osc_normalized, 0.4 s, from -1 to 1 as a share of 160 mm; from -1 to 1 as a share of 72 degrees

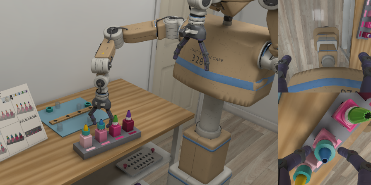R 396 -368 128, 0 0 -100, -48 88 0, 50, tips 0 -34 146, 0 33 146. L 283 19 550, 0 0 -100, 0 -100 0, 126, tips 0 75 146, 0 -74 147. Base. Camera 1281 675 973, -66 -61 -44, -70 71 7

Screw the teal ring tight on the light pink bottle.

[0.001, 0.001, 0.001, 0.003, 0.003, 0.400, 0.20, 0.000, 0.000, 0.000, 0.000, 0.000, 0.000, 0.000, 0.000, 0.000, 0.000, 0.000, 0.000, -1.00, 0.000, 0.000, 0.000, 0.000, 0.000, 0.000, 0.000, 0.000, 0.000]
